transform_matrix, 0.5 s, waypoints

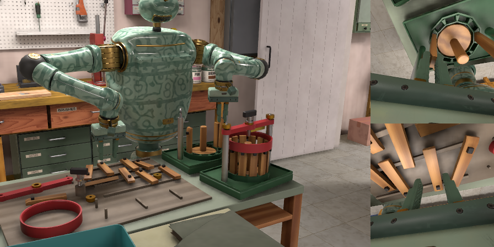R 293 -376 82, -17 2 -99, -17 -99 0, 39. L 429 54 177, -5 3 -100, -59 -81 0, 11. Base. Camera 1511 -1031 570, -74 62 -26, 64 77 1
right matrix: 0.970 -0.171 -0.170 0.293 -0.170 -0.985 0.025 -0.376 -0.172 0.005 -0.985 0.082; gripper: 0.039
left matrix: 0.809 -0.586 -0.048 0.429 -0.585 -0.811 0.031 0.054 -0.057 0.003 -0.998 0.177; gripper: 0.011
base: 0.000 0.000 0.000

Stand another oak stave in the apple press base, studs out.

right matrix: 0.968 -0.172 -0.184 0.290 -0.169 -0.985 0.032 -0.378 -0.187 0.000 -0.982 0.071
left matrix: 0.810 -0.585 -0.039 0.426 -0.584 -0.811 0.035 0.053 -0.052 -0.006 -0.999 0.174; gripper: 0.000
